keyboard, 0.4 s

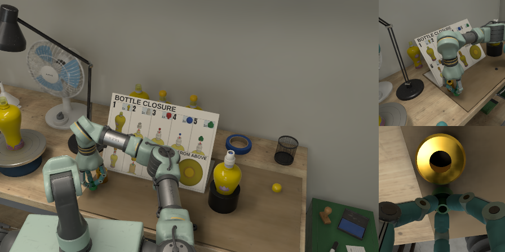R -300 966 947, -1 100 0, 55 0 -83, 11, tips 0 -13 146, 13 7 146, -11 6 146. L -544 662 771, 78 8 62, 60 -32 -73, 142, tips 0 82 147, 71 -41 147, -71 -41 147. Base. Camera 1016, 3 59 81, 100 -6 0

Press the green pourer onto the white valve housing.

R> d57 r55 s7 q2 x11 index 0 -1 0
